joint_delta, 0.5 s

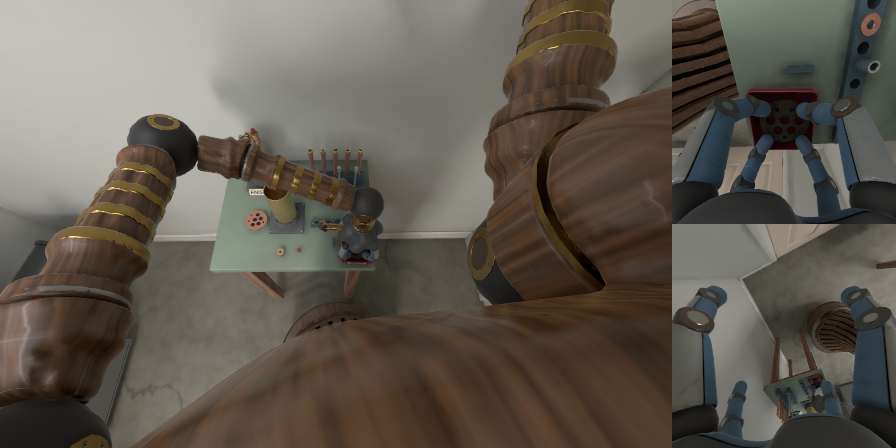R joints 30 107 84 117 72 87 -57, 108 -751 427, 0 0 -100, 0 100 0, 195, tips 0 -110 179, 109 0 179, 0 109 179, -109 0 179. L joints -8 78 -116 108 -111 70 143, 338 -202 32, 0 0 -100, 94 35 0, 57, tips 0 38 179, 40 1 179, 0 -39 179, -40 0 179. Torso joints 467. Base. Camera 93 -28 829, 40 -16 -91, -37 -93 0

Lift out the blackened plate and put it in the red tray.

L500500500500500500500514t500507501i505499500m500493500r494500499 B500500500
